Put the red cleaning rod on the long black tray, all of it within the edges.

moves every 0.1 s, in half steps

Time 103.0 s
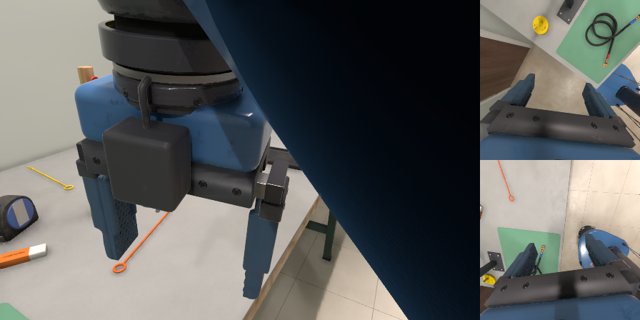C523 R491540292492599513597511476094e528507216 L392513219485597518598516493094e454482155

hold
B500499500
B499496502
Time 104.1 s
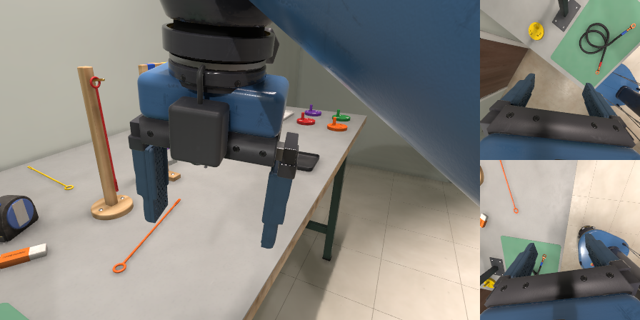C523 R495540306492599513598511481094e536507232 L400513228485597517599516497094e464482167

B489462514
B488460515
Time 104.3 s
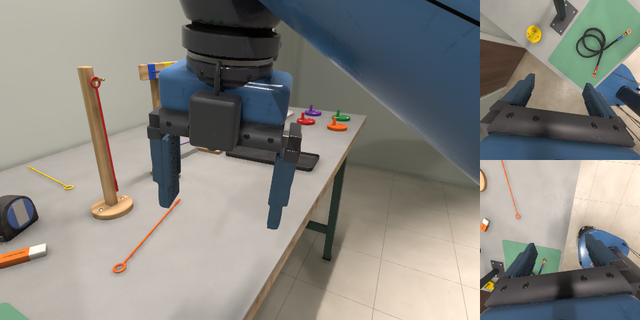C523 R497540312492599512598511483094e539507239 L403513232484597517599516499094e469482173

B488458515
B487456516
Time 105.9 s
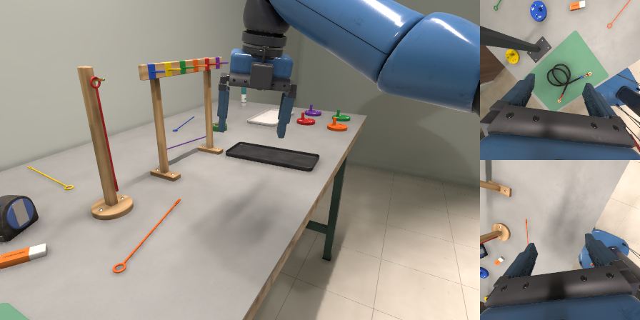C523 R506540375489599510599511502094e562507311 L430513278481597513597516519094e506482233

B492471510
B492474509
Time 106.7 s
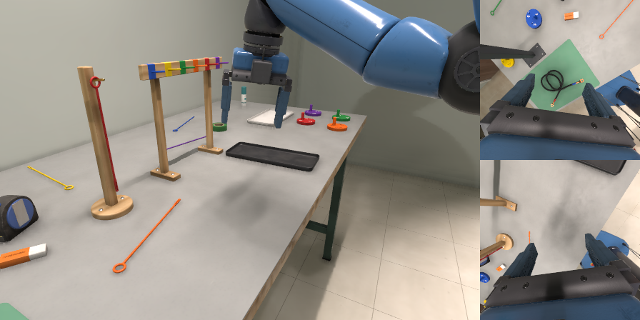C523 R506540388489599510599511506094e564507327 L434513288481597512596516522094e512482246

hold
hold
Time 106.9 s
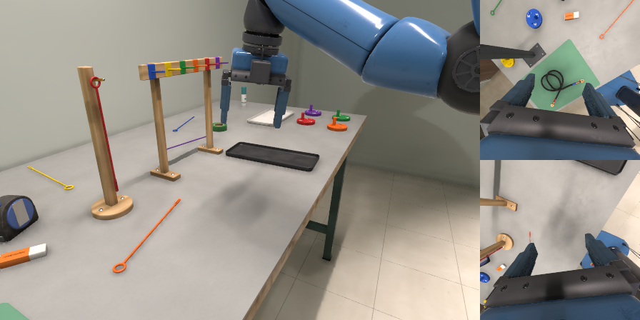C523 R506540388489599510599511506094e564507327 L434513288481597512596516522094e512482246

hold
hold
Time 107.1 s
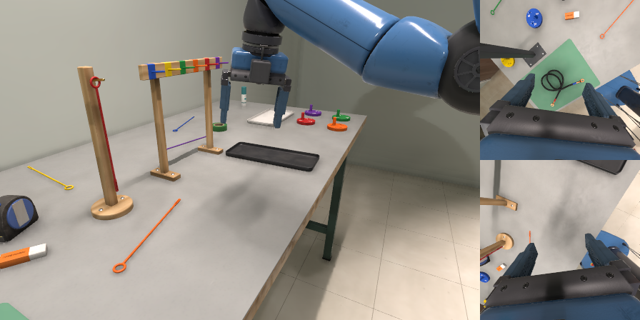C523 R506540387489599510599511506094e564507326 L433513287481597513596516522094e512482246

hold
hold
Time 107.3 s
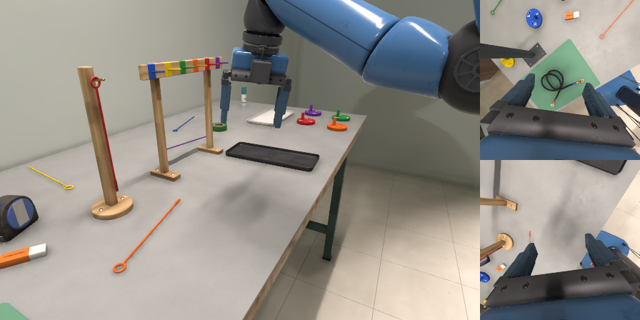C523 R506540387489599510599511506094e564507326 L434513288481597512596516522094e512482246

hold
hold
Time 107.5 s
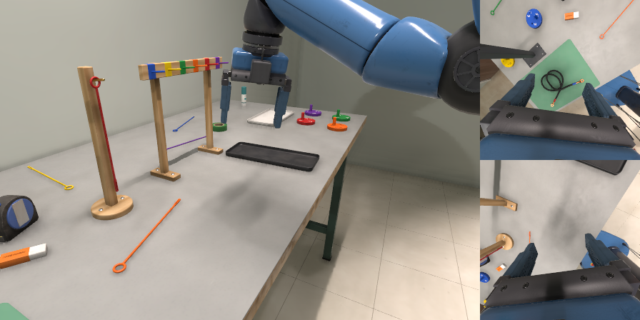C523 R506540388489599510599511506094e564507326 L434513288481597512596516522094e512482246

R476494488507488506464
R452486478514476512500
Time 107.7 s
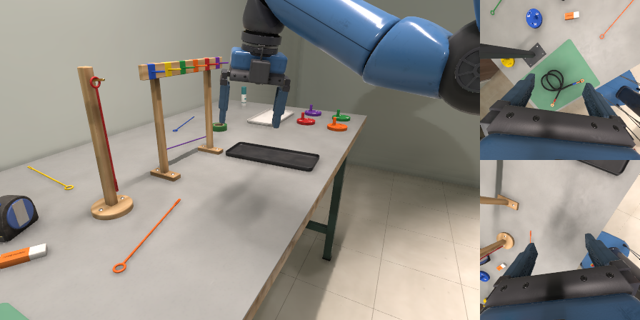C523 R504539387487598512599512510094e565507326 L434513288481597512596516522094e512482246

R436480468519468515500
R427474461522462518500
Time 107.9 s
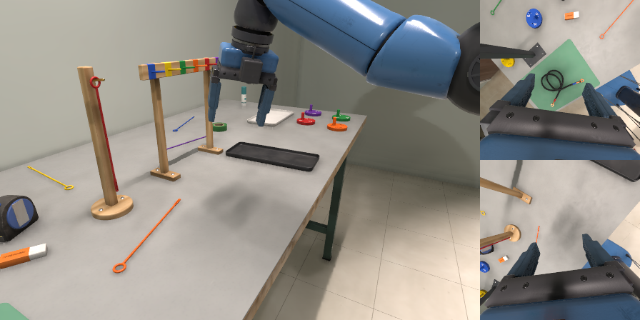C523 R497537383480597517596516523077e566507325 L434513288481597512596516522094e512482246

R424470456526460519500
R422468456528462519500
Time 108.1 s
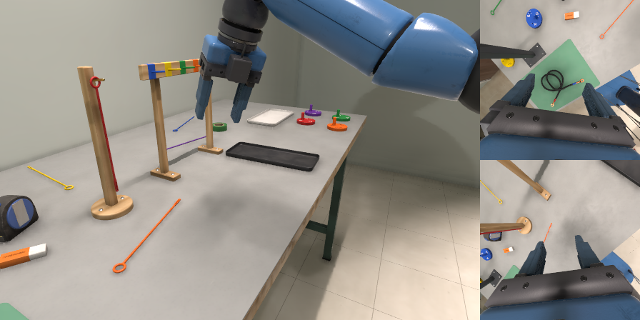C523 R488534378470593522590520539058e568507323 L434513288481597512596516522094e512482246

R424470456529462517500
R424470458531462516500
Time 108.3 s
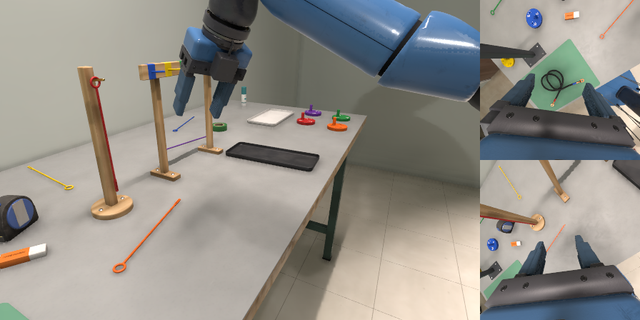C523 R480531373461588527582520554058e569507323 L434513288481597512596516522094e512482246

R419470459535464515500
R419474461536466513500
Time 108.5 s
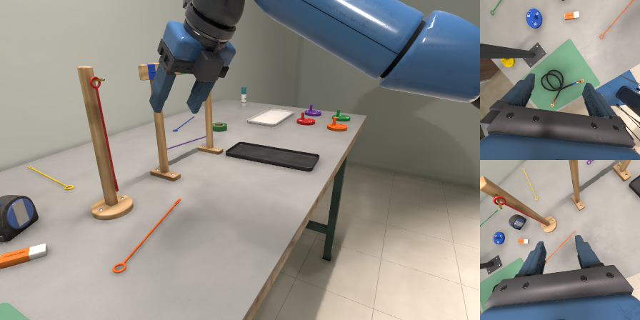C523 R471527369452581533573516567058e569507323 L434513288481597512596516522094e512482246

R419486470536468511500
R422498481534472511500
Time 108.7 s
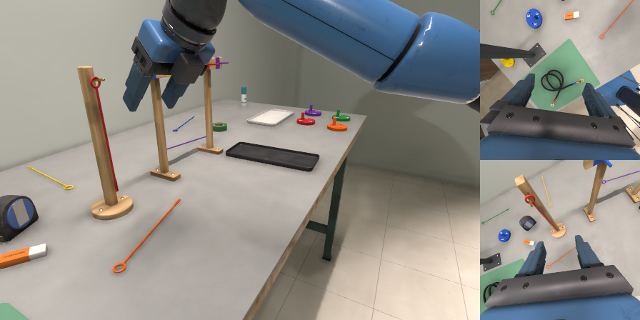C523 R462526365445575537563508577058e568507324 L434513288481597512596516522094e512482246

R437508495525480508500
R457516508515488506500
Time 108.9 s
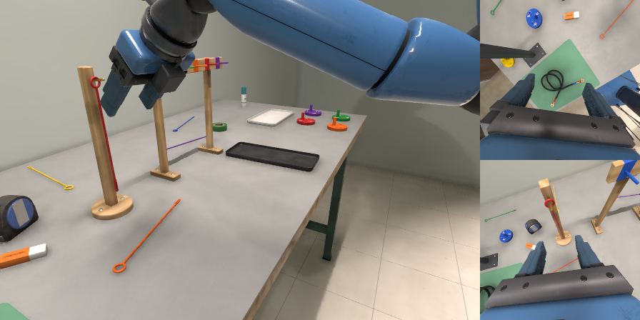C523 R454526364439569540557502582058e565507325 L434513288481597512596516522094e512482246

R477514509
R491506504
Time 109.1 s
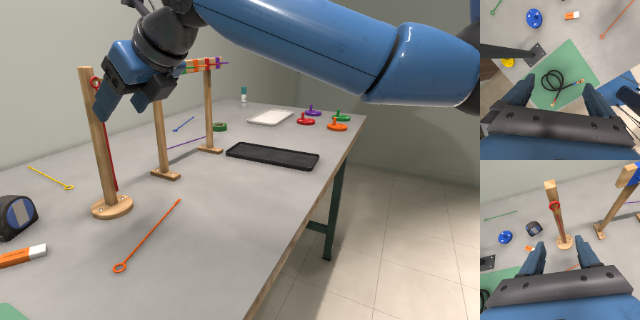C523 R451528365438567541555500584058e564507325 L433513288481597512596516522094e512482246

R498502501
hold
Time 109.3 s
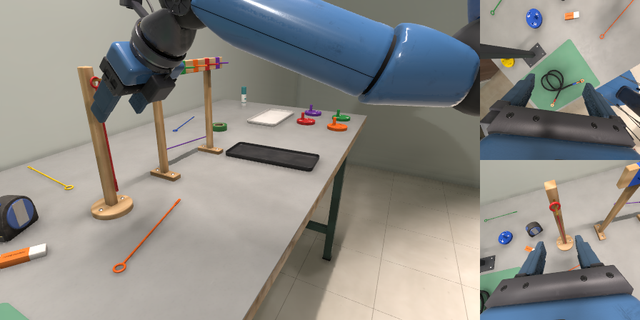C523 R451529366438567541555500584058e564507325 L434513288481597512596516522094e512482246

R500500500
hold
hold
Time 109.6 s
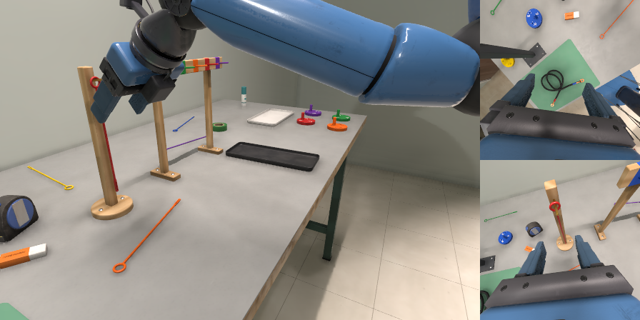C523 R451529366438567541555500584058e564507325 L434513288481597512596516522094e512482246

hold
R486516513500500500478
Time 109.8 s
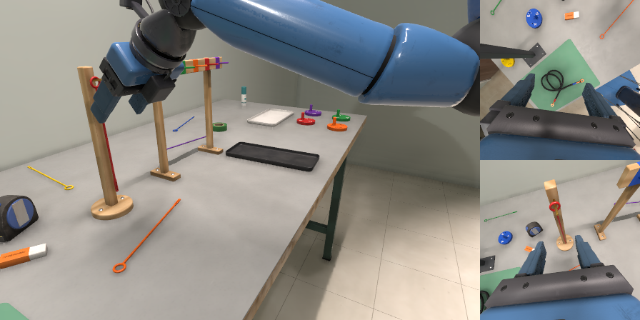C523 R451529366438567540555500584058e564507325 L434513288481597512596516522094e512482246

R473534526502500500469
R466542531
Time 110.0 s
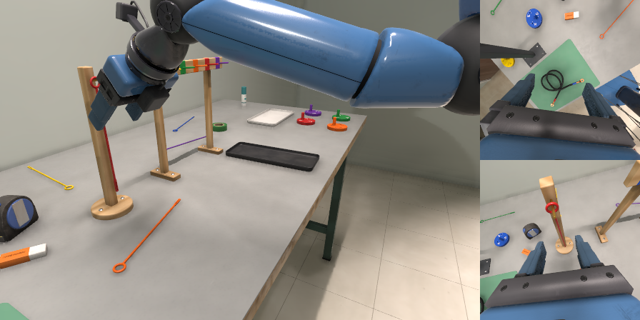C523 R447534369438566541555500584056e561507326 L434513288481597513596516522094e512482246

R466540529500500500460
R472532520
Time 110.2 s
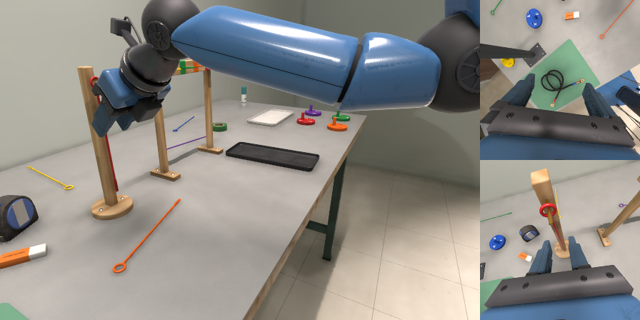C523 R443538372438567541555500584027e557507327 L433513288481597512596516522094e512482246

R482520514
R492508506
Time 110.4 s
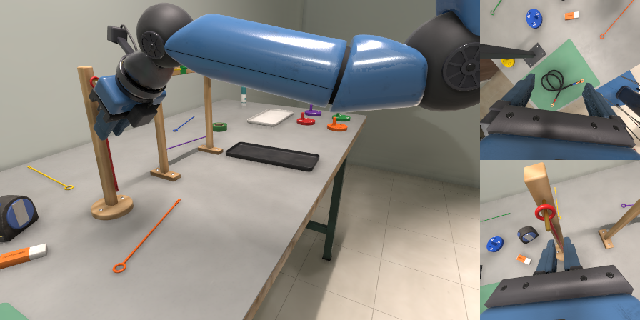C523 R441540374438567541555500584018e555506328 L433513288481597512596516522094e512482246

hold
hold
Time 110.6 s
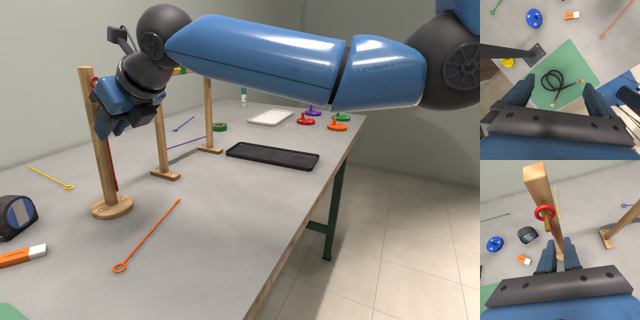C523 R441540374438567541555500584018e555506328 L434513288481597512596516522094e512482246

R500500500500500500482
hold
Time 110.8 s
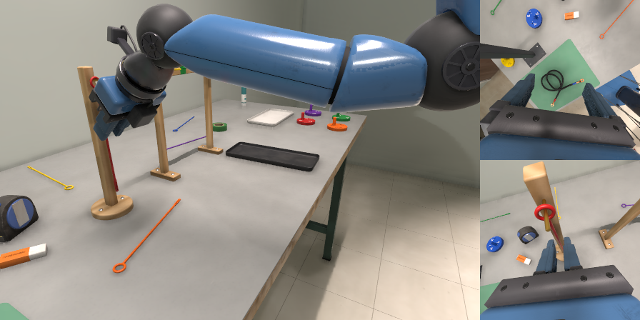C523 R441540374438567541555500584018e555506328 L434513288481597512596516522094e512482246

R500500500
hold
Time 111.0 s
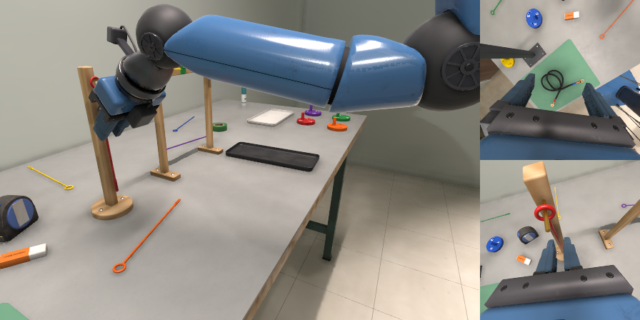C523 R441540374438567541555500584014e555506328 L434513288481597512596516522094e512482246

hold
hold
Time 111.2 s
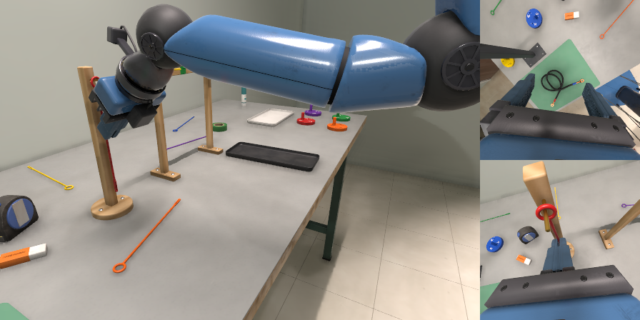C523 R441540374438567541555500584003e555506328 L434513288481597512596516522094e512482246

hold
hold
R512494495
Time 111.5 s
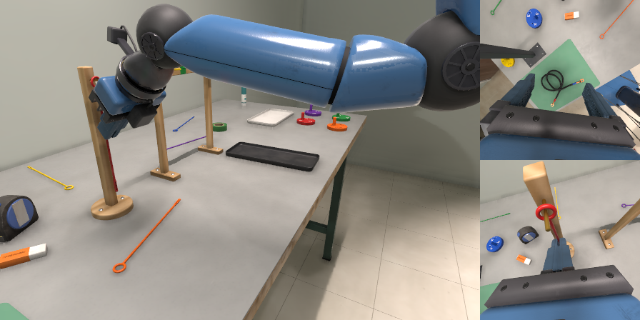C523 R441540373438567541555500584002e555506328 L434513288481597512596516522094e512482246

R524490487
R536492480
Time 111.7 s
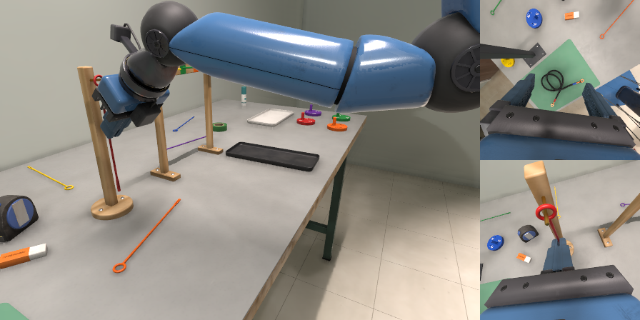C523 R444539372438567541555500584002e557507327 L433513288481597512596516522094e512482246

R544492482498502500500
R547486501492508506500
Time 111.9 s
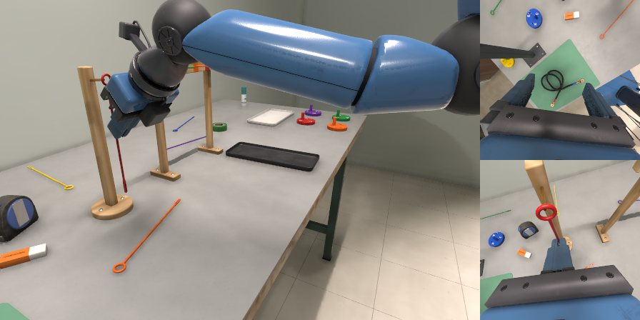C523 R449538370438567541555500583002e562507326 L434513288481597512596516522094e512482246

R549482527484516513500
R549480545477524517500
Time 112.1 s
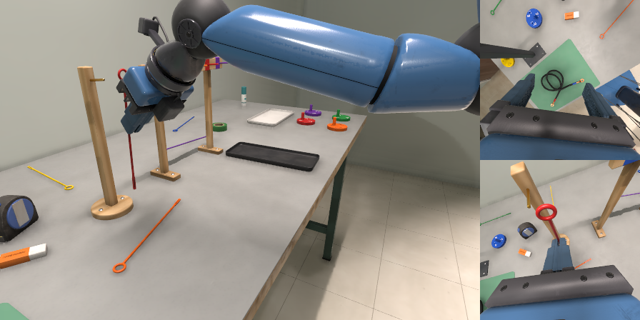C523 R454536373437566541560508580002e566507324 L434513288481597513596516522094e512482246

R547478553472530522500
R544478556469532523500
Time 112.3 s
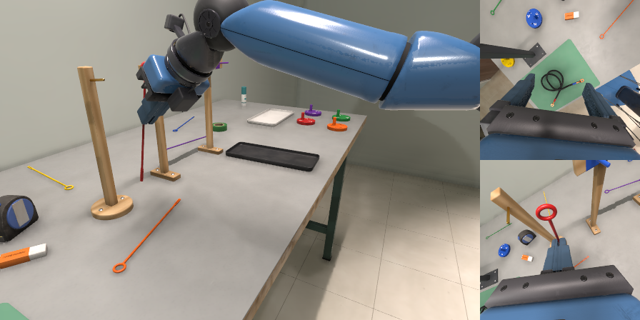C523 R459534378436566540567522571002e569507323 L434513288481597513596516522094e512482246

R543480558469532523500
R543480560469532523500
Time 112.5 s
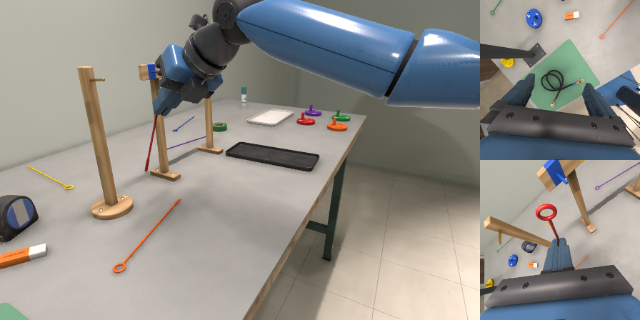C523 R464532385435565540572536559002e570507322 L434513288481597513596516522094e512482246

R543484560468532521500
R545488561468532521500
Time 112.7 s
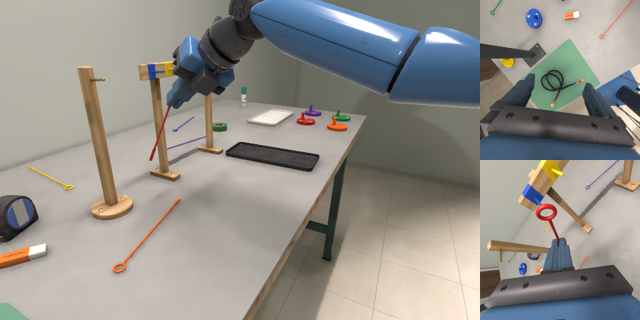C523 R469530392435564540575549544002e570507321 L434513288481597513596516522094e512482246

R543490560468530521500
R543492560468530521500
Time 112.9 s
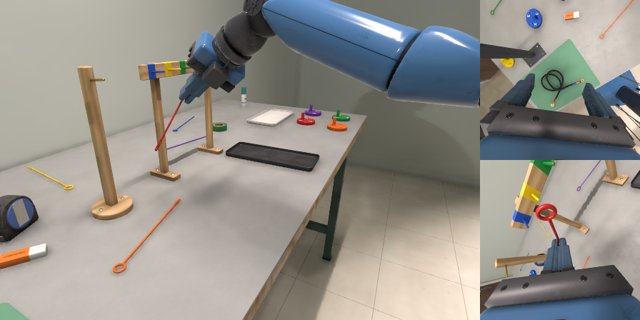C523 R474529398434564540575560529002e569507321 L434513288481597513596516522094e512482246

R545496561468532521500
R547500559468532521500
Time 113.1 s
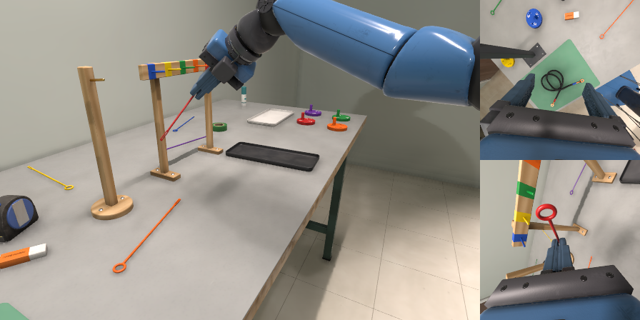C523 R479528405433563540572569511002e568507322 L434513288481597513596516522094e512482246

R548504557466530520500
R547508553467530518500
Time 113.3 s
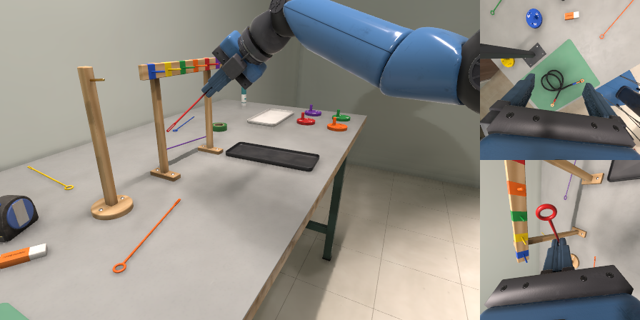C523 R484528412433563539566575494002e567507324 L434513288481597513596516522094e512482246

R545512550465530518500
R544514546465530518500
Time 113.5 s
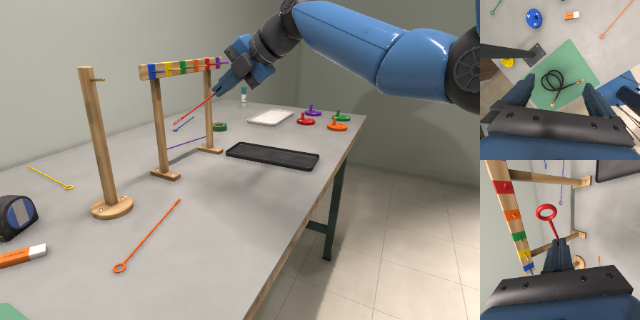C523 R489530417433563538559577476002e565507326 L434513288481597513596516522094e512482246

R543518542465532518500
R542520539465532516500
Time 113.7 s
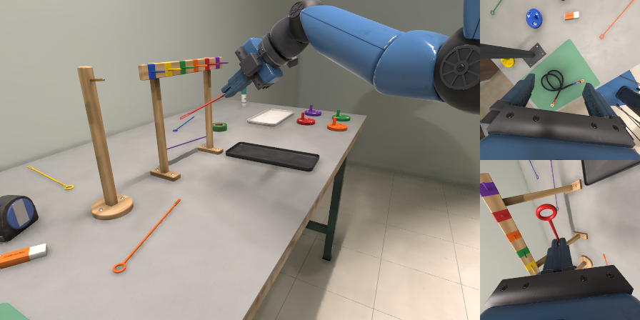C523 R494532422433564537549577458002e565507328 L434513288481597513596516522094e512482246

R540522537465530516500
R541524535466530514500
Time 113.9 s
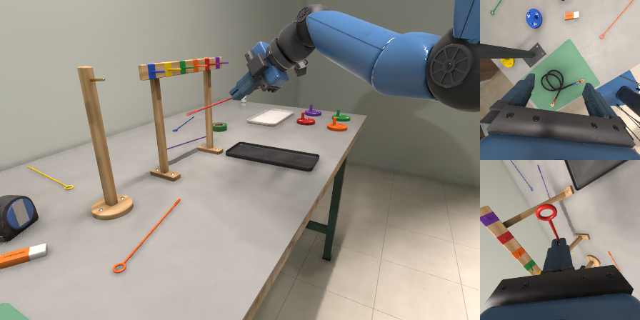C523 R498534426433564536539573443002e564507330 L434513288481597513596516522094e512482246

R543528533466532514500
R542530531464532514500
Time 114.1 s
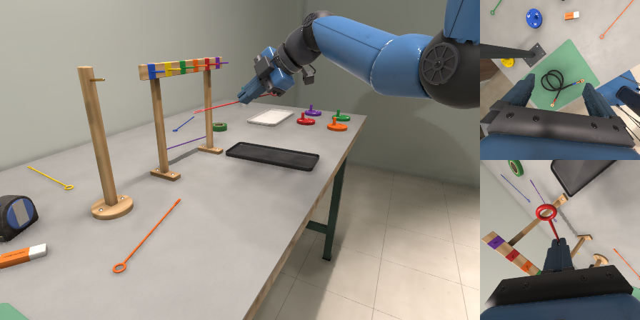C523 R503537430434566536527566430002e564507333 L434513288481597513596516522094e512482246

R542532531464532514500
R542534529466532512500
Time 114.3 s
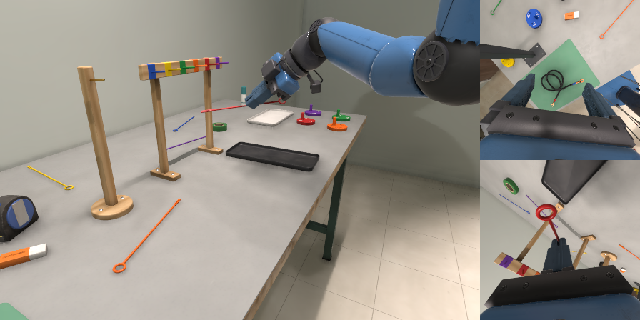C523 R508541434434567534514556418002e564506336 L434513288481597513596516522094e512482246

R543534527466534512500
R541536525464534512500
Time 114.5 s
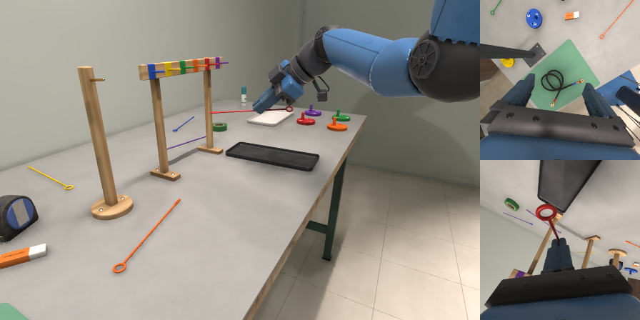C523 R512545437435568534500545410002e564506338 L434513288481597513596516522094e512482246

R541538525465534510500
R540540522465534510500
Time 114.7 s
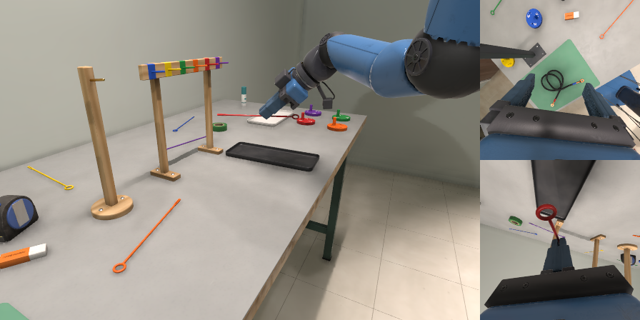C523 R517549440437570532487531406002e564506341 L434513288481597513596516522094e512482246

R538542522467534510500
R534542519467532508500
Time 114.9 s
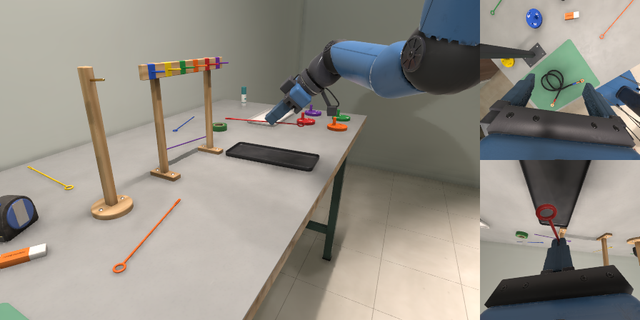C523 R521554442438572531473518405002e564505344 L434513288481597513596516522094e512482246

R531540516471530507500
R524540510480522505500
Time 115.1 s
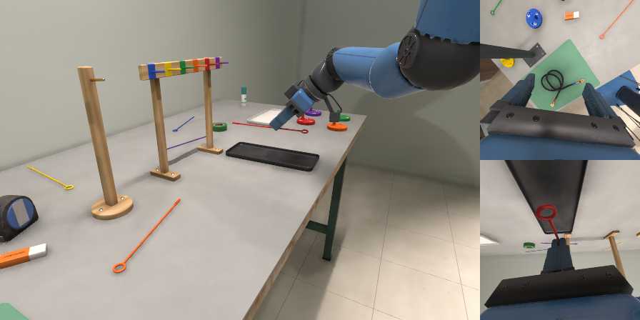C523 R525559444439573530462506408002e565504347 L434513288481597512596516522094e512482246

R517536506487512501500
R510522502494506500500
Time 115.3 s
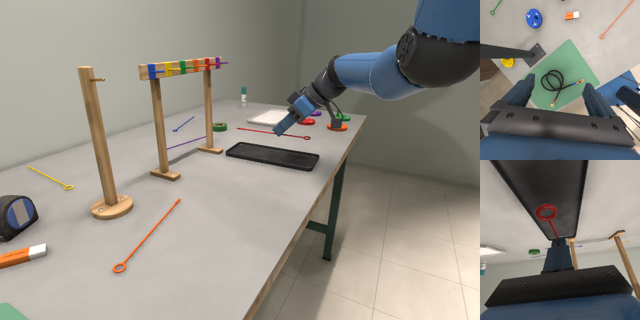C523 R527563445440574529457500410002e565504349 L434513288481597512596516522094e512482246

R504510501
hold
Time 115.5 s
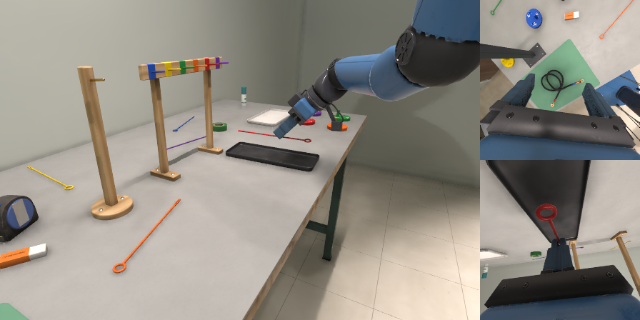C523 R527565445440574529456500410002e565504350 L434513288481597512596516522094e512482246

R500500500
hold
hold
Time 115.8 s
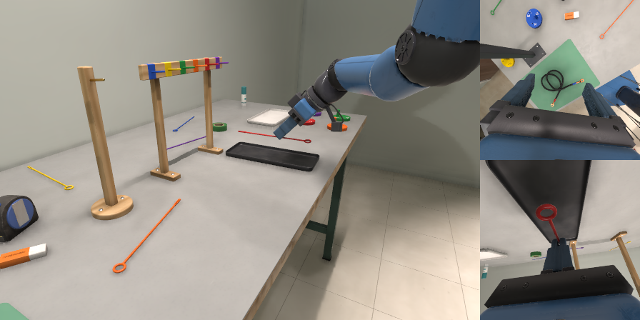C523 R527565445440574529456500410002e565504350 L434513288481597512596516522094e512482246

R502526500500500498500
R502550499499500496500
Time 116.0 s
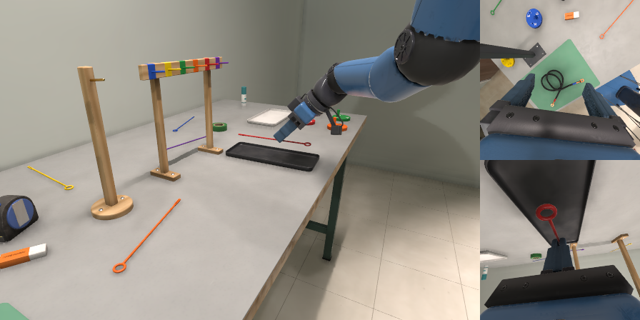C523 R527569445441575529456500410002e565503351 L434513288481597513596516522094e512482246

R501552496
R500542498499502498500
